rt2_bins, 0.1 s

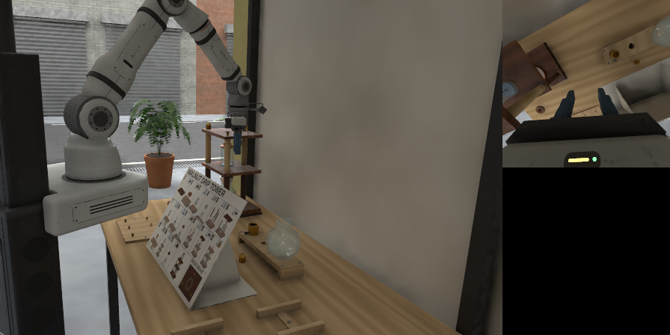R 567 -98 1029, 0 0 -100, -73 -68 0, 44. Base. Camera -578 -984 1293, 79 57 -22, 59 -81 3

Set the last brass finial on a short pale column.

0 119 118 115 128 128 121 153 128 128 128
